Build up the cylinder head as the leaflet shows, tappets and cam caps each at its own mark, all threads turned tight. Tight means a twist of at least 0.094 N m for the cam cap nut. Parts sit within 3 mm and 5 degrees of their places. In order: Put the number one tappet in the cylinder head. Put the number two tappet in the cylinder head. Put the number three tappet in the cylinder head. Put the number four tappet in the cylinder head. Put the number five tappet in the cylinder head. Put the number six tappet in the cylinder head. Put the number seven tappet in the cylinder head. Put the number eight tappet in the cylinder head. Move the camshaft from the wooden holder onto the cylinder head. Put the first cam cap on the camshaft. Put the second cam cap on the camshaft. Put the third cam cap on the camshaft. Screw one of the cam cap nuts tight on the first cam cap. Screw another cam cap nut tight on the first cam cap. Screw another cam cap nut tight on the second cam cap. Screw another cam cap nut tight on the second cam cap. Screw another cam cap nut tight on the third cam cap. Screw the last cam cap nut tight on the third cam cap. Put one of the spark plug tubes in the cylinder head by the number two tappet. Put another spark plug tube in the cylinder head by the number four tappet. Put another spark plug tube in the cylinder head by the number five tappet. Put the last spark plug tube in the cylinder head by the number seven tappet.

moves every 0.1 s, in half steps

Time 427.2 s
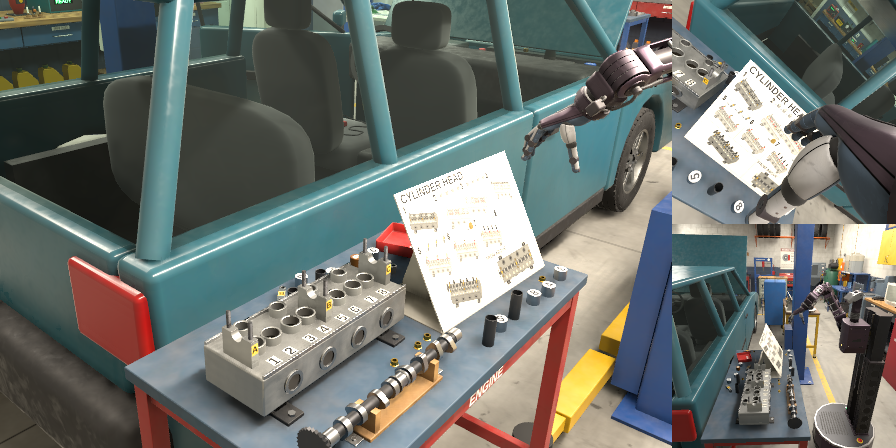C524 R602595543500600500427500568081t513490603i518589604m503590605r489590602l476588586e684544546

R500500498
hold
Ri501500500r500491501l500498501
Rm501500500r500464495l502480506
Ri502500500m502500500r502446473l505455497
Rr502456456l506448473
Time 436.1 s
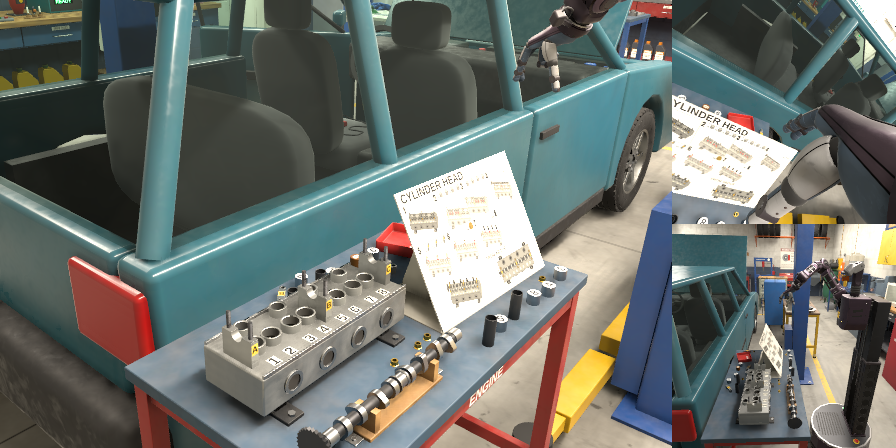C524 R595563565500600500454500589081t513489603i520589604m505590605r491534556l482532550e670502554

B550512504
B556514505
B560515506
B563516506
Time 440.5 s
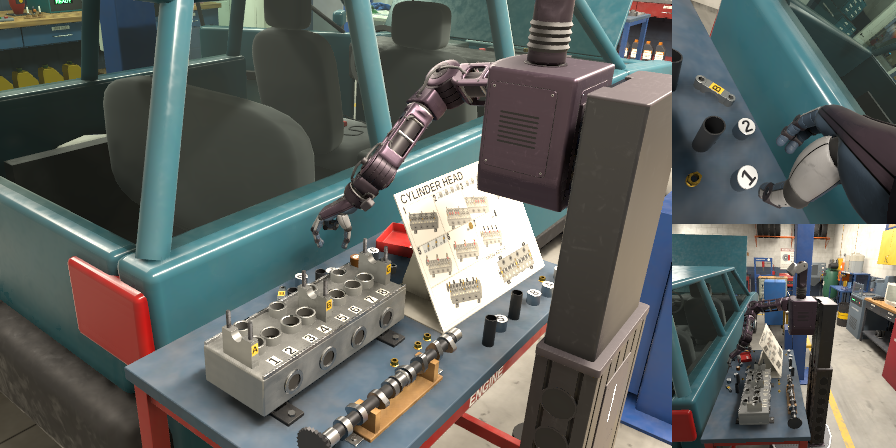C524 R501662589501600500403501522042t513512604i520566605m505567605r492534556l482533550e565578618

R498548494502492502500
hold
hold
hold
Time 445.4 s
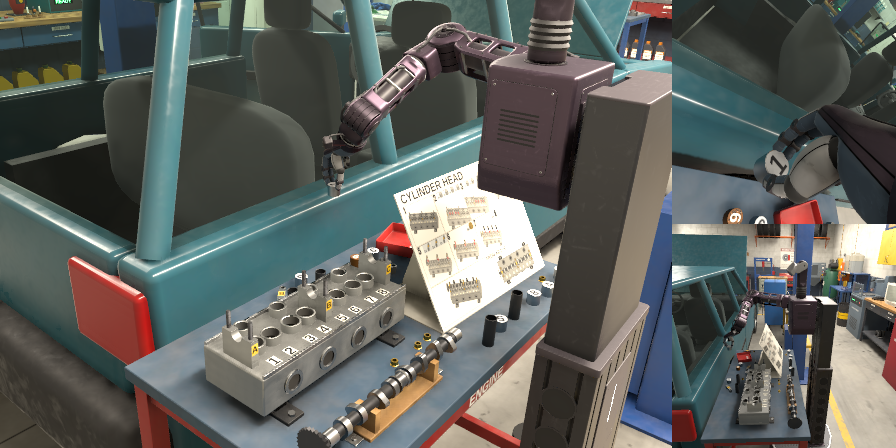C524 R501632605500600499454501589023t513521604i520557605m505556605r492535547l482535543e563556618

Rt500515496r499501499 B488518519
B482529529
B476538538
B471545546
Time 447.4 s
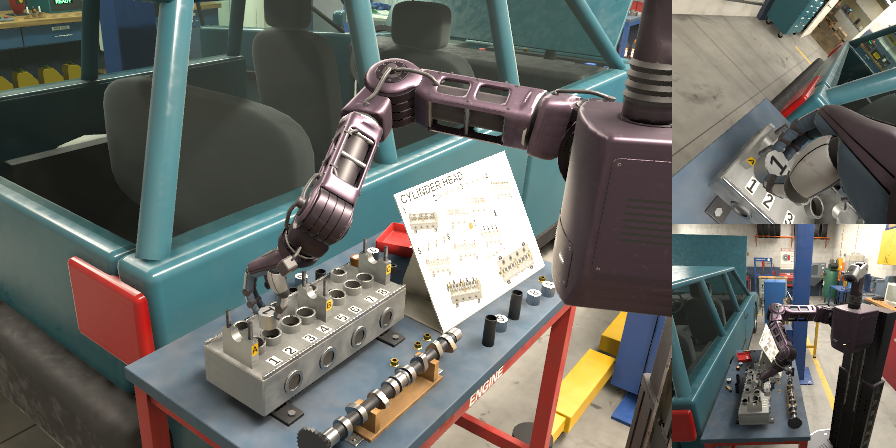C524 R476632468501600500417501556023t513521604i520556605m505556605r491536547l482535542e524556508

hold
R502498494
hold
hold
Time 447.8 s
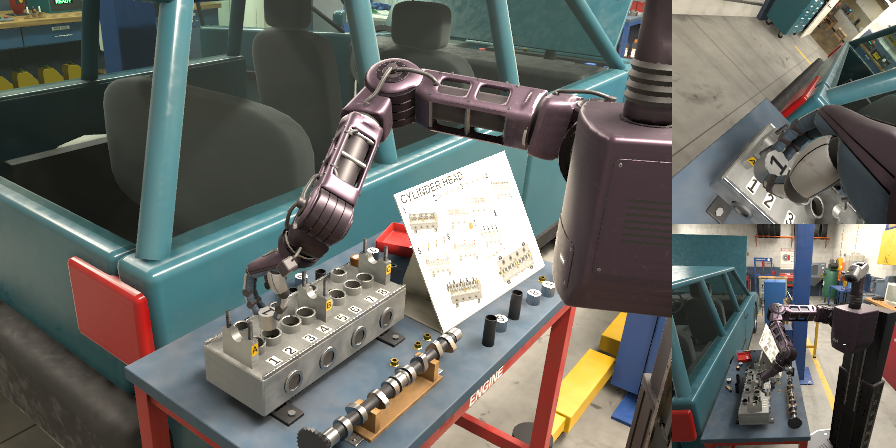C524 R476632467501600500417501556023t513521604i520556605m505556605r491536547l482535542e524556508

R494478514e506470504
R485462534e514454514
R471470564500498502500
R465506579
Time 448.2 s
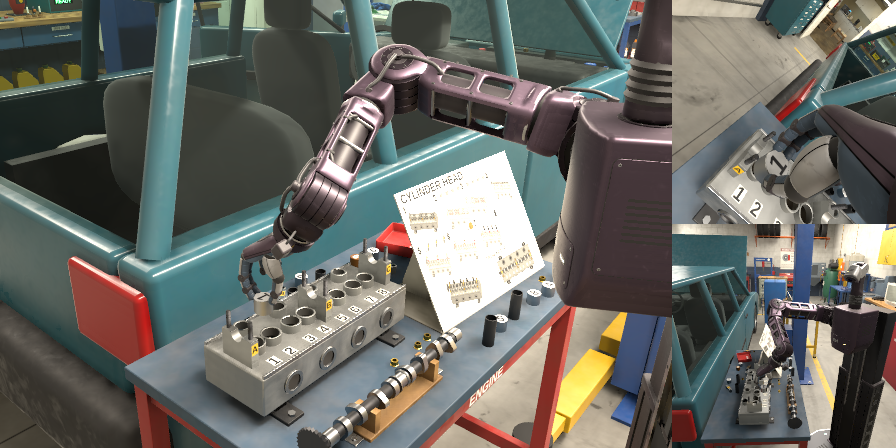C524 R473627473500600500417500555023t513521604i520556605m505556605r491536547l482535542e526551511

R471556566500498500500
R483592536
R496598508
R500580496
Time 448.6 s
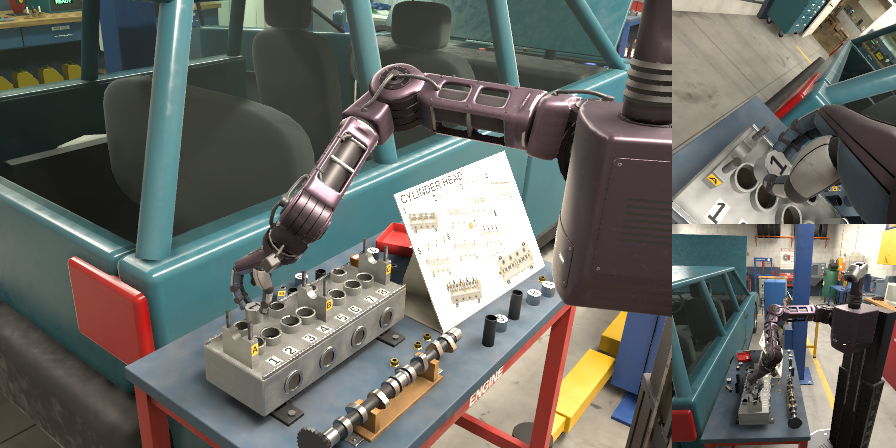C524 R469641483501600499416501555023t513521604i520556605m505556605r491536547l482535542e527561514

R502546496
hold
hold
hold
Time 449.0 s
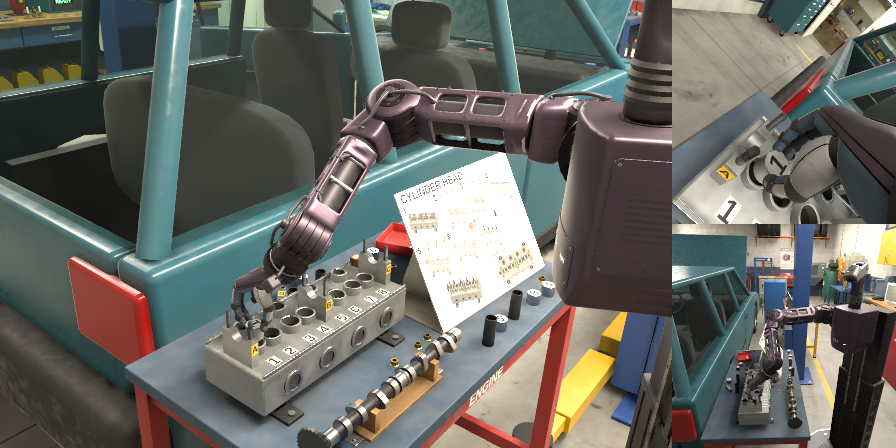C524 R469647483500600500416501554023t513521604i520556605m505556605r491536547l482535542e526565513

hold
R500500498500500502500
R500502500
R500512500500500502500
R502520498
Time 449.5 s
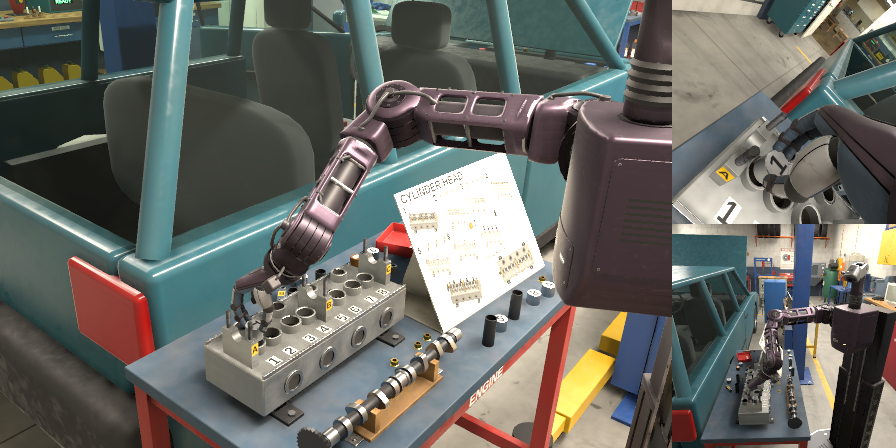C524 R468648483499600499416500555023t513521604i520556605m505556605r491536547l482535542e526566513

R502526496e502532500
R502526496e506534504
R502516500
hold
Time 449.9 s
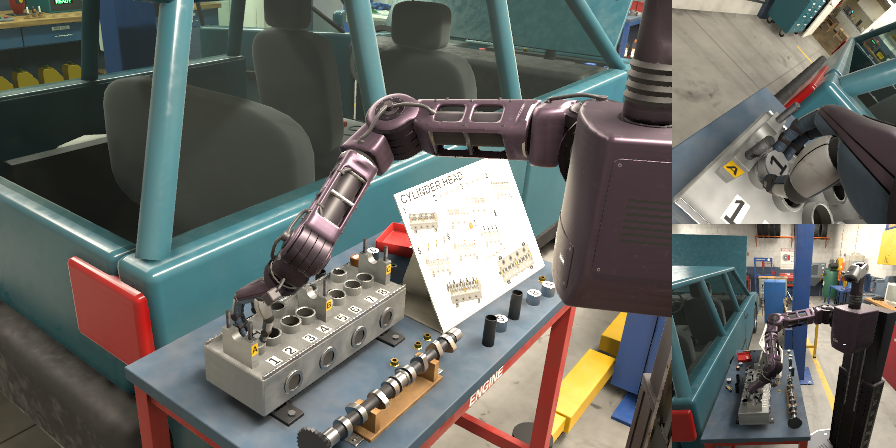C524 R468653483499600499416500555023t513521604i520556605m505556605r491536547l482535542e527572513

R502500498
Ri500492498m499493498
hold
Rt501507499i500496499m500496499
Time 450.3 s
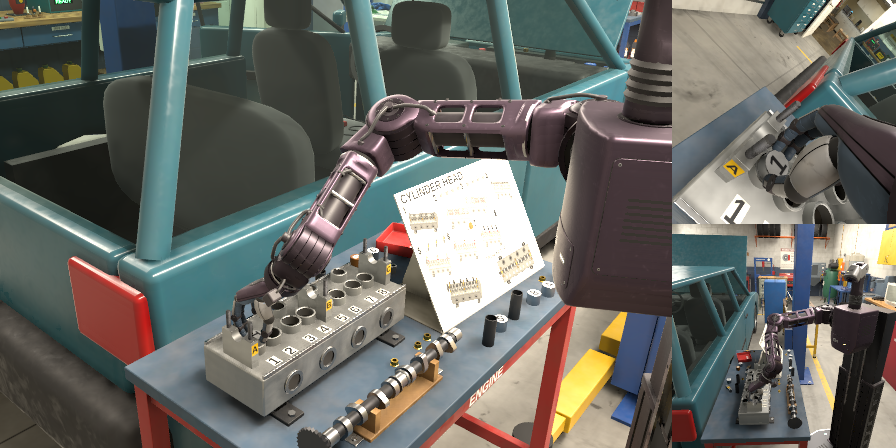C524 R468653483499600499416500555023t513521604i521556605m505556605r491536547l482535542e527572513

Rt500499500i499500500m501500500
Rt500498500i499502500m501502500
Rt500496500i499505500m500505500
Rt500492500i499510500m500510500r500500501l500500501
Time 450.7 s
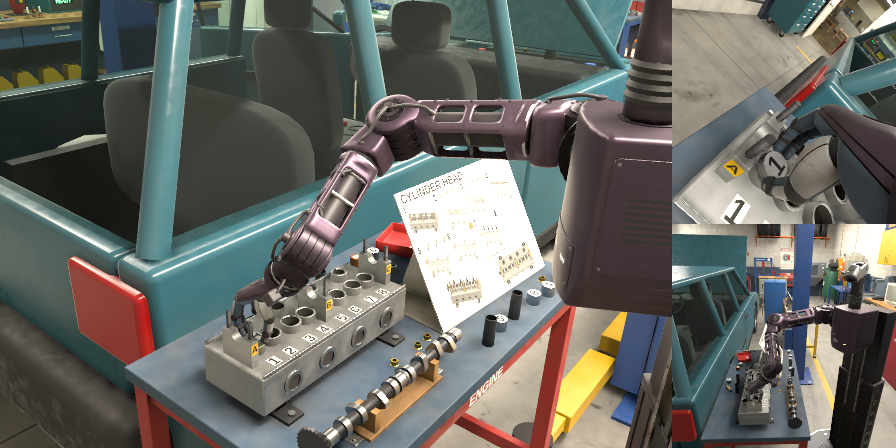C524 R468653483499600499416500554028t513518604i520559605m506558605r491536547l482535542e527572513

Rt500494500r500498505l501498503
Ri500505500r500499504l500499503
Rr501498504l501498505
Rr500499504l500499503
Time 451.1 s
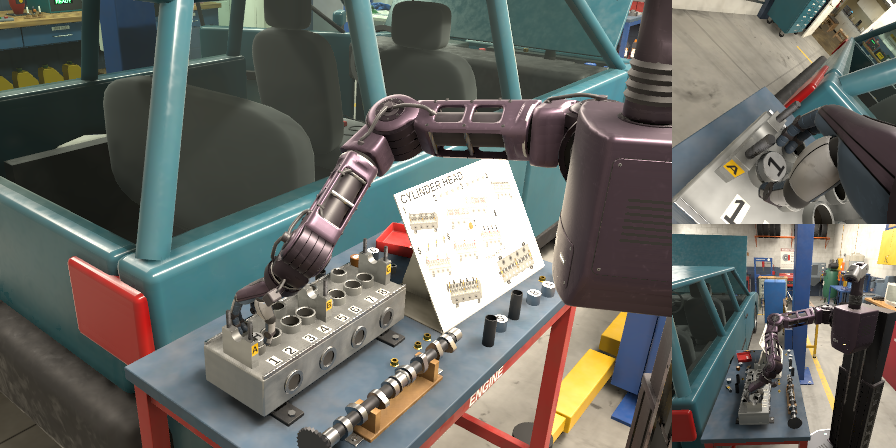C524 R468653483499600499416500554042t513512604i520567605m506567606r491534551l482534545e527572513

Rr500499504
Rr500501503l500500501
Rr500500501l500500501
R502484502r500500501l500500501
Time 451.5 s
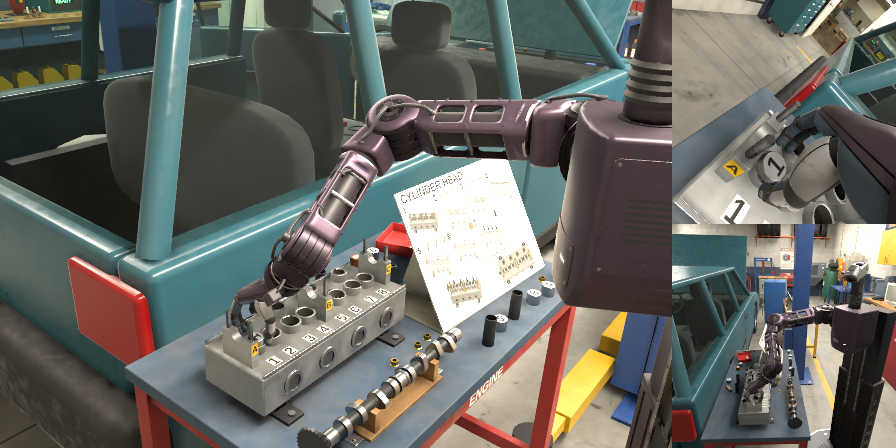C524 R468653483499600499416500554043t513512604i520567605m506567606r492534555l482533548e527572513

R504460510l500500501
R508446524
R511452540l501500501
R513470540e521472534
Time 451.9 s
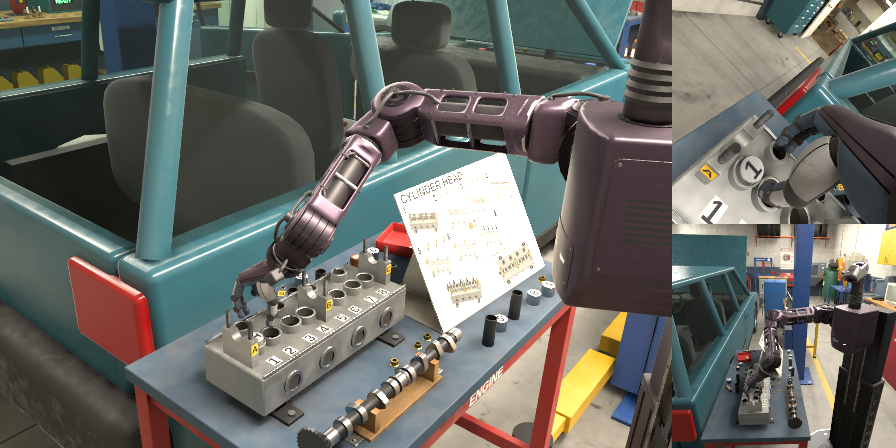C524 R469645487499600499416500554043t513512604i520567605m506567606r492533555l482533549e530567518

R508486524
hold
hold
hold
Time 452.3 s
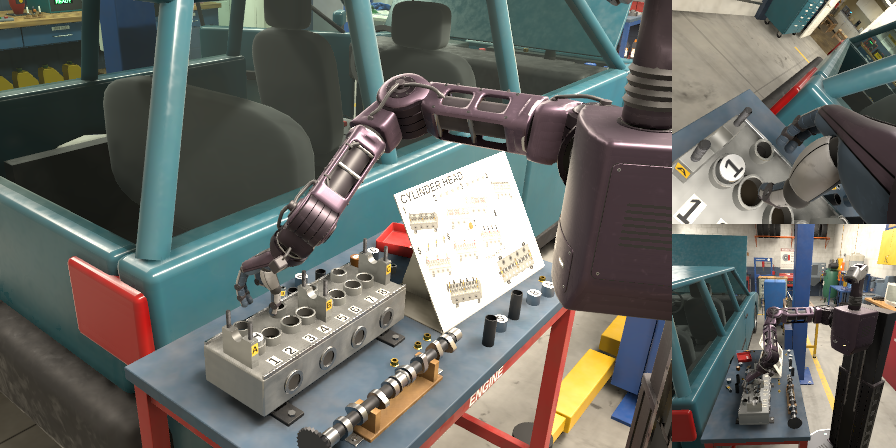C524 R470643491499600499416500554043t513512604i520567605m506567606r492533556l482533550e531565520

hold
B500495500
B501486500
B502474501
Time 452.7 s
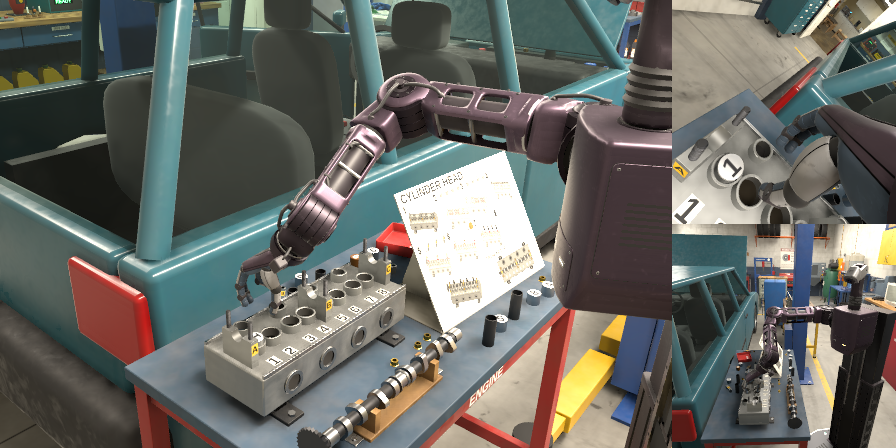C524 R470643492499600500416500554043t513512604i520567605m506567606r492533556l482533550e531565523

B502464501
B502456501
B503448501
B504443502
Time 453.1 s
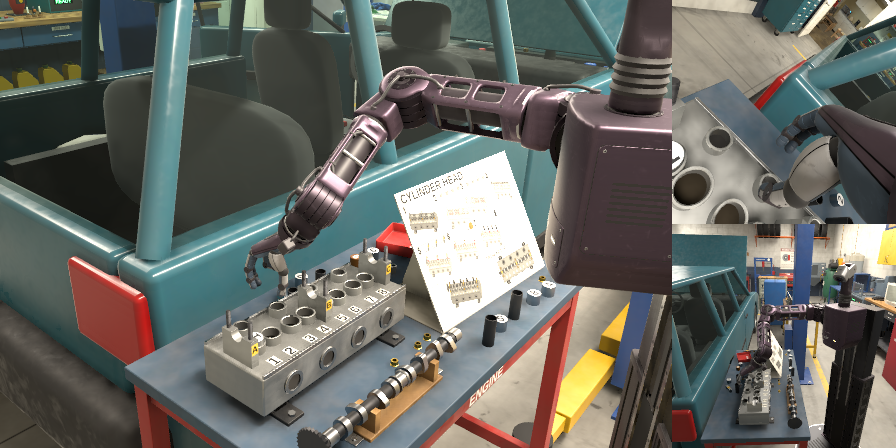C524 R472644506499600500416500554043t513512604i520567605m506567606r492533556l482533550e533565539

B504439502
B503439502
B503439502
B503442502
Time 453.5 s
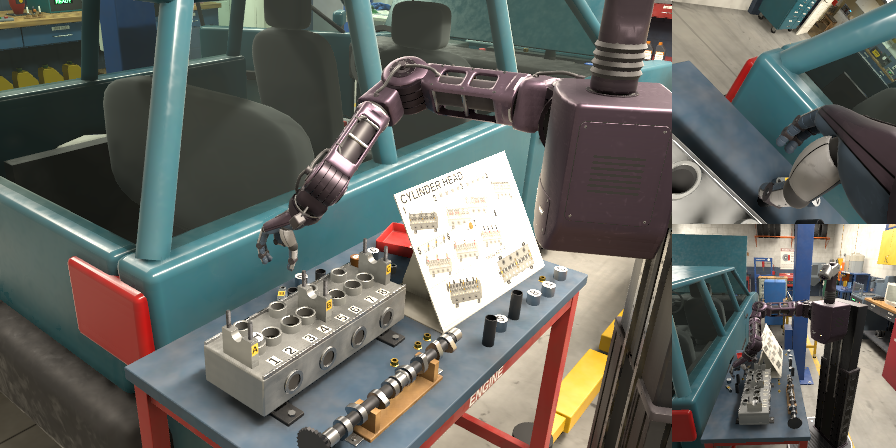C524 R475644531499600499416500554043t513512604i520567605m506567606r492533556l482533550e536565564

B503445502
B503452501
B503459501
B502469501
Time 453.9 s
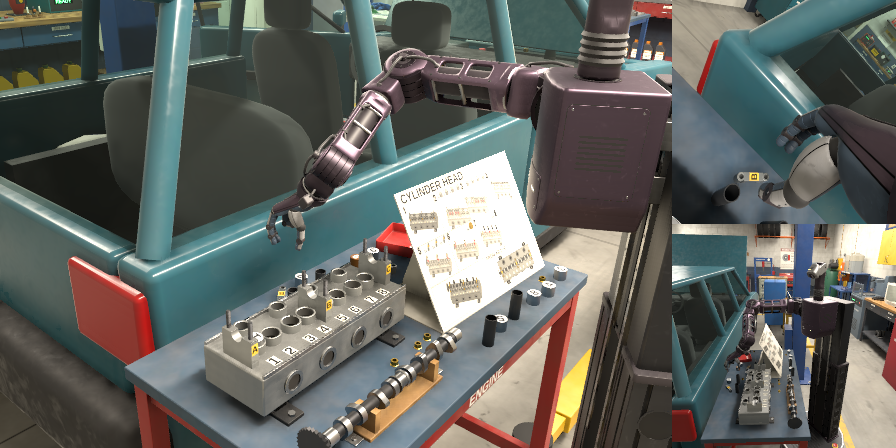C524 R478644554499600499415500553043t513512604i520567605m506567606r492533556l482533550e538565584

B501479501
B500489500
hold
hold
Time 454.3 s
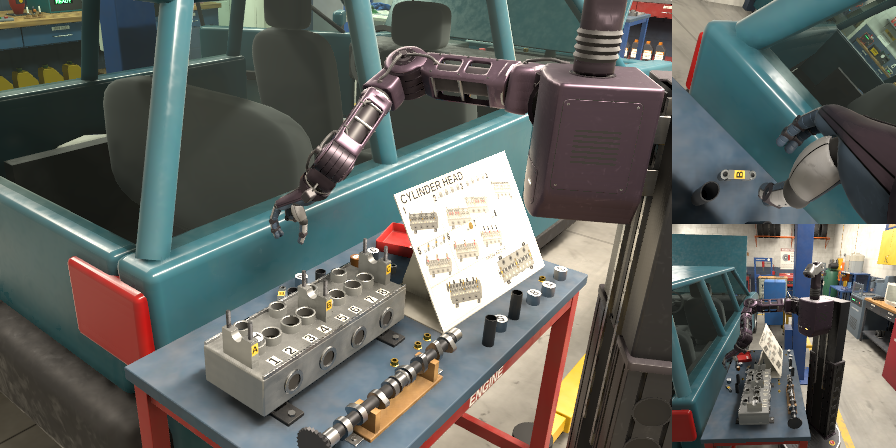C524 R479644559499600499415500553043t513512604i520567605m506567606r492533556l482533550e539565589

hold
hold
hold
hold
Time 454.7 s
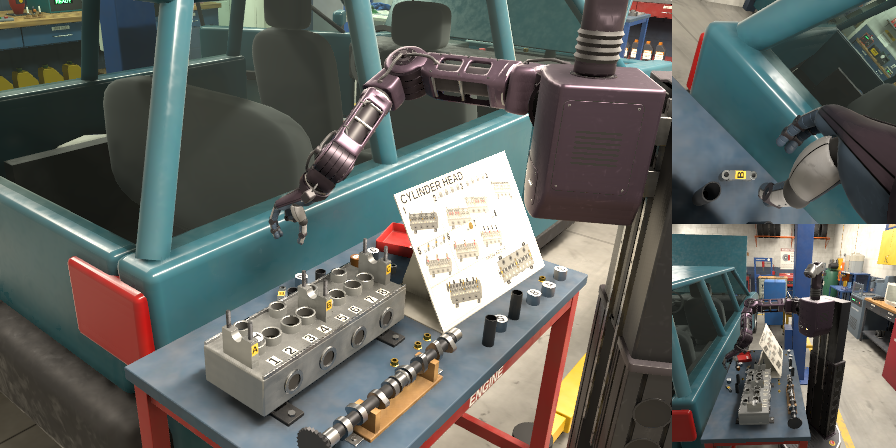C524 R479644559499600499415500553043t513512604i520567605m506567606r492533556l482533550e539565589

hold
hold
R506518520500496500500
R511540544500492500500
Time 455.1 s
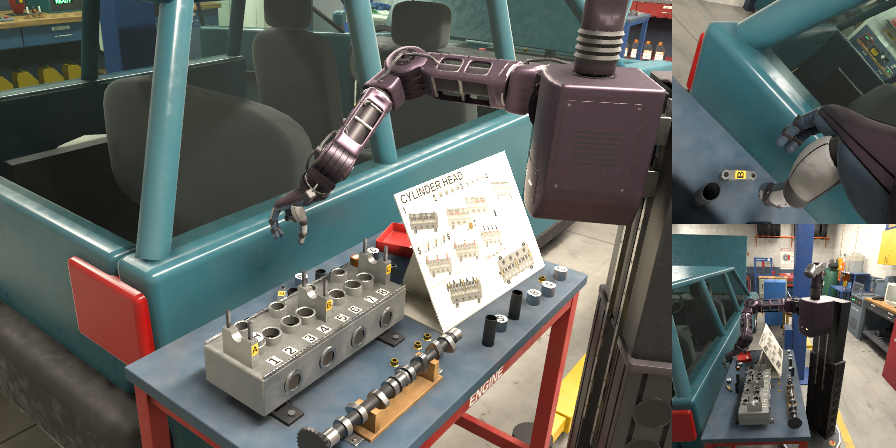C524 R479644559499600499415500553043t513512604i520567605m506567606r492533556l482533550e539565590

R519562572500490500500e541546547
R521572582502488500500
R523582582502486500500
R519586572502486500500
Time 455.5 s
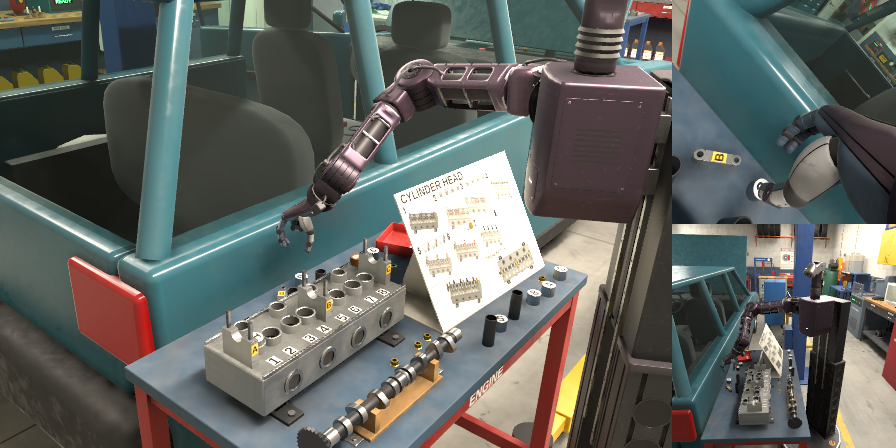C524 R482658574500600500411500546043t513512604i520567605m506567606r492533556l482533550e546574598

R513580548500490500500e526560512
R508568526e518556502
R504542508
hold
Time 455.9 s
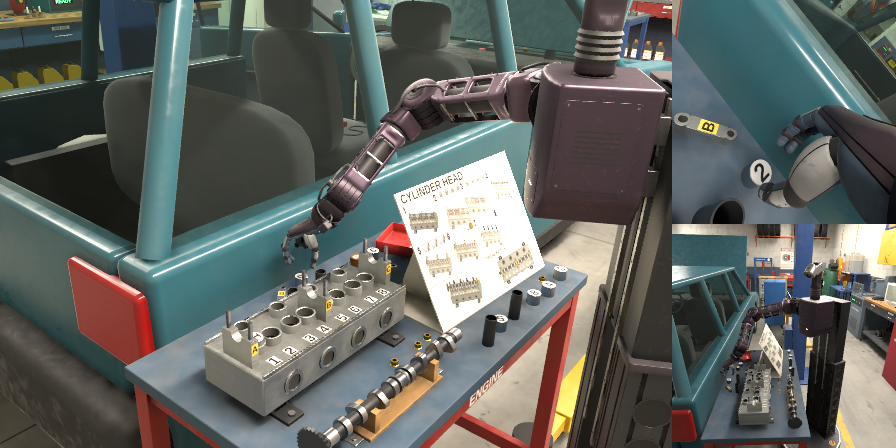C524 R484671581500600500409500542043t513512604i520567605m506567606r492533556l482533550e550584599

hold
R502498498
hold
R502508498
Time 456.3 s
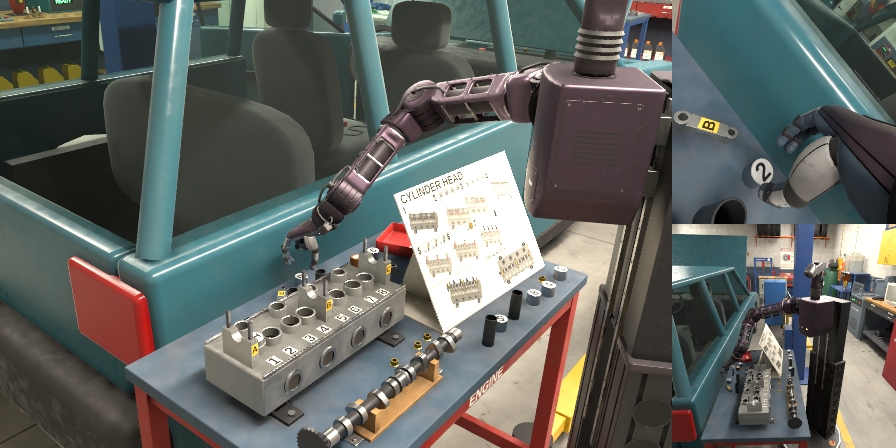C524 R484671582500600500409500542043t513512604i520567605m506567606r492533556l482533550e550584599

R502524498
R502538498
R500542500502502498500
R500534498
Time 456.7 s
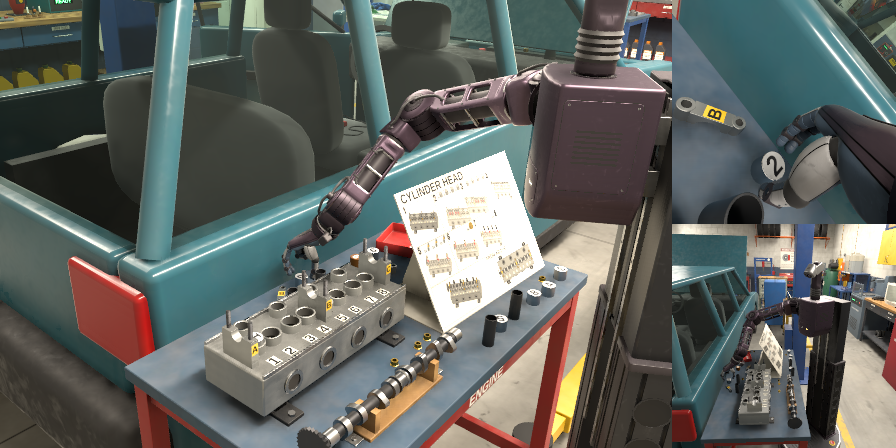C524 R484679582501600500409501543043t513512604i520567605m506567606r492533556l482533550e549588596

hold
R502502498
hold
hold
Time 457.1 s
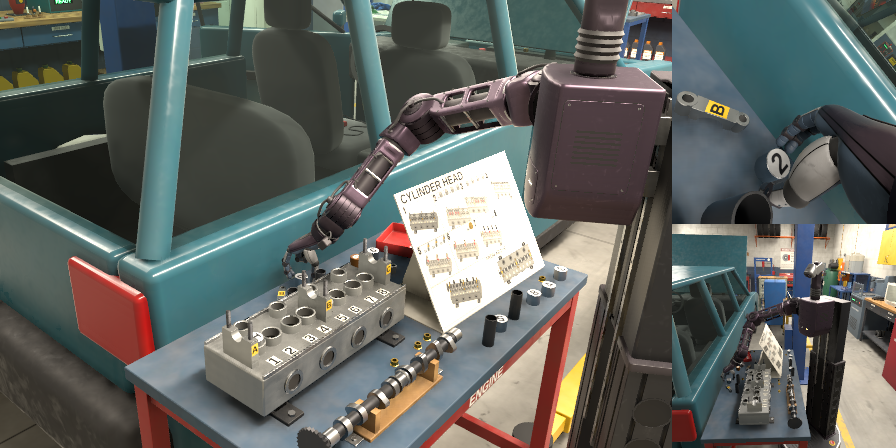C524 R484680582501600500410501543043t513512604i520567605m506567606r492533556l482533550e549590595

Rt500505500i500495500m500495500
hold
Rt500505500i500495500m500495500
Rt500504500i500495500m500494500
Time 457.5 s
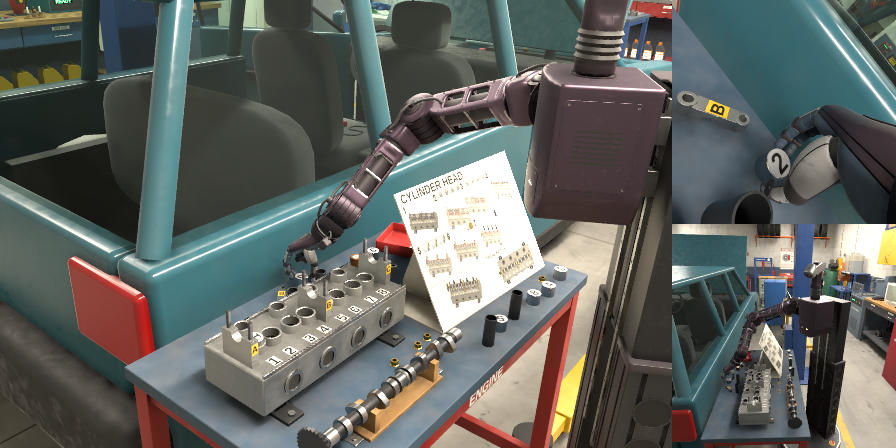C524 R484680582501600500410501543034t513516604i520562605m506562606r492533556l482533550e549590595

Rt500504500i500494500m500494500
Rt500504500i500495500m500494500
Rt500504500i500494500m500494500
Rt500501500i500498500m500499500
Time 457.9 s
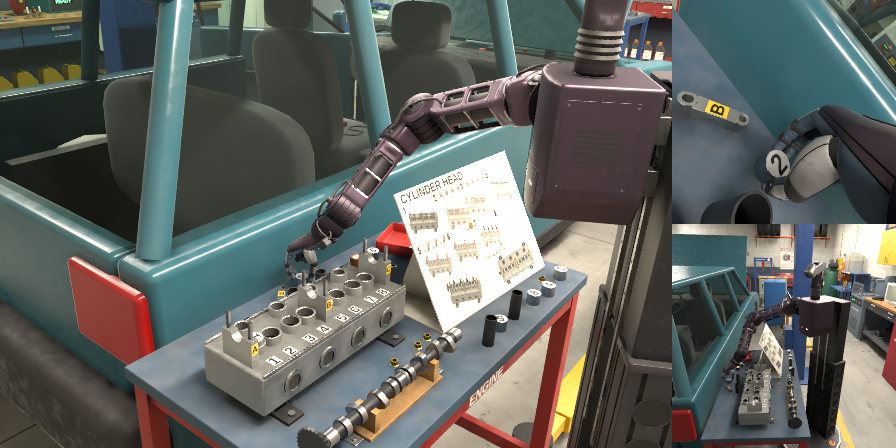C524 R484680582501600500410501543026t513518605i520557606m506556606r492533556l482533550e549590595

Rt500507499i500497499m500497499r500500499
Rt501513497i499495498m499495497r500500497l500500498
R500494498t501517496i499493498m499493497
R502470498
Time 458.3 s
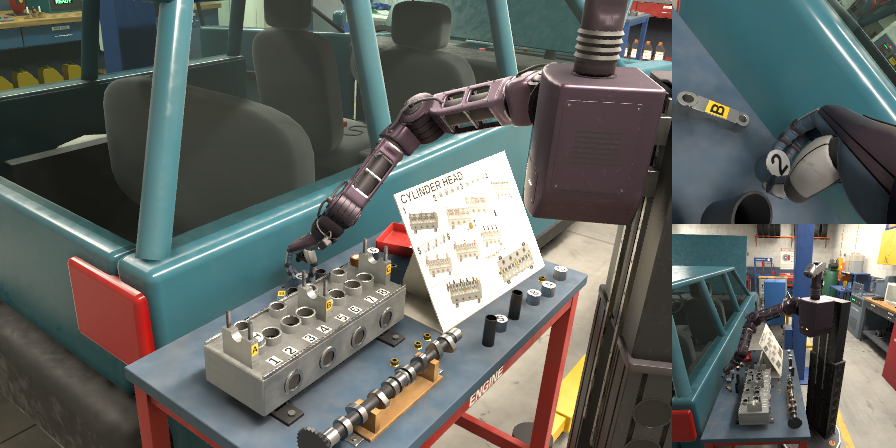C524 R484679582501600500410501543024t513520604i520556605m505556605r492533553l482533548e549590595

R502438498t501516496i499491498m500492498r500500498l501500498e506454524
R506404496r500500498e511432536
R512386494m500492497r500500498l501500498e517420540
R520376490e527424542
